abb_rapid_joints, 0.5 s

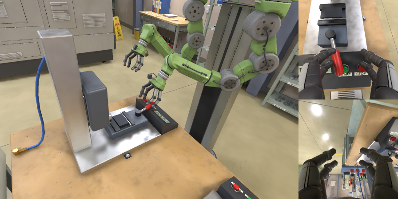R joints 37 -17 23 128 155 136 6, 418 -319 181, 56 10 -82, -18 98 0, 60, tips 18 -38 146, 18 38 147, -18 38 147, -18 -38 147. L joints -45 -27 58 76 127 96 -80, 468 -54 102, 59 -3 -81, -8 -100 -2, 60, tips 18 38 147, 18 -38 146, -18 -46 146, -18 39 147. Torso joints 789. Camera 919 556 638, -50 -65 -57, -82 56 8
T_ROB_R: MoveAbsJ [36.8,-17.5,23.0,128.4,155.1,135.8,5.8], vmax, fine, tool0;
T_ROB_R: g_MoveTo 59.5;
T_ROB_R: Set_thumb [18.0,-37.8,146.4];
T_ROB_R: Set_index [18.4,37.7,146.7];
T_ROB_R: Set_middle [-18.4,37.7,146.7];
T_ROB_R: Set_ring [-18.4,-37.7,146.7];
T_ROB_L: MoveAbsJ [-45.3,-27.1,58.0,76.2,127.5,95.5,-79.8], vmax, fine, tool0;
T_ROB_L: g_MoveTo 60.0;
T_ROB_L: Set_thumb [18.4,38.0,146.6];
T_ROB_L: Set_index [18.4,-38.0,146.4];
T_ROB_L: Set_middle [-18.4,-45.9,145.9];
T_ROB_L: Set_ring [-18.4,38.6,146.5];
Set_torso [789.5];

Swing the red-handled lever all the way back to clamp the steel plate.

T_ROB_R: MoveAbsJ [36.8,-17.3,23.0,128.2,155.2,135.8,5.7], vmax, fine, tool0;
T_ROB_R: g_MoveTo 59.7;
T_ROB_R: Set_thumb [18.0,-37.3,146.5];
T_ROB_R: Set_index [18.4,38.0,146.7];
T_ROB_R: Set_middle [-18.4,38.0,146.7];
T_ROB_R: Set_ring [-18.4,-38.0,146.7];
T_ROB_L: MoveAbsJ [-48.3,-17.1,55.0,68.2,127.1,94.8,-76.3], vmax, fine, tool0;
T_ROB_L: g_MoveTo 60.2;
T_ROB_L: Set_thumb [18.4,38.2,146.6];
T_ROB_L: Set_index [18.4,-38.4,146.5];
T_ROB_L: Set_middle [-18.4,-23.5,145.2];
T_ROB_L: Set_ring [-18.4,38.3,146.5];
